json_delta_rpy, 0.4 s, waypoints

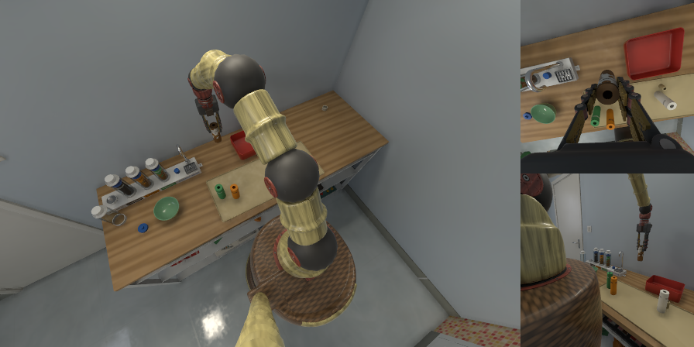R 741 42 294, 0 0 -100, -16 -99 0, 39. Base. Camera 38 161 1055, 41 -23 -88, -48 -88 0

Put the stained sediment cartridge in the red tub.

{"arm": {"position": {"x": -11.8, "y": -141.6, "z": -52.6}, "rotation": {"roll": 0.0, "pitch": 0.0, "yaw": -12.0}, "grip": 0.00}, "base": {"forward": -0.1, "left": -0.1, "turn_left": 0.0}}
